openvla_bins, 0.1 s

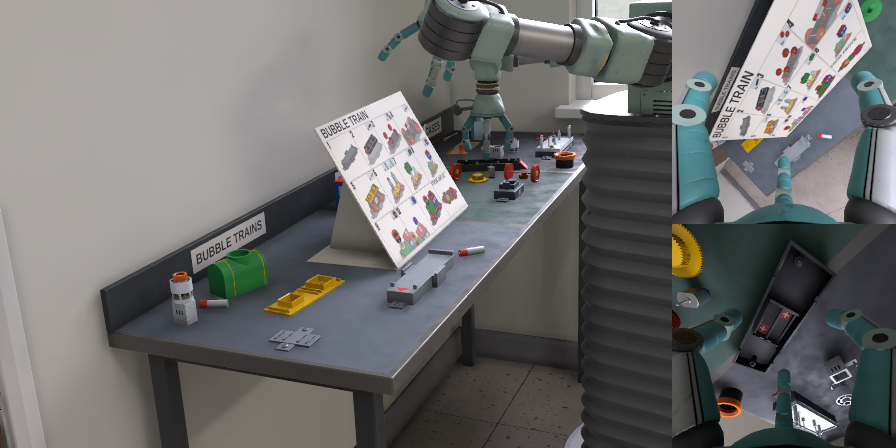R 397 -196 2322, 4 95 32, 18 -32 93, 98, tips 0 -57 147, 49 29 147, -49 29 147. L 166 -298 1745, -34 81 48, 76 -6 65, 142, tips 0 82 147, 71 -41 147, -71 -41 147. Base. Camera 566, -7 -95 -29

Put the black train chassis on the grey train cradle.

128 131 129 128 128 128 176 128 128 128 128 128 128 128 128 128 128 128 128 128 128 128 255 128 128 128 128 128 128 128 128 128 128 128 128
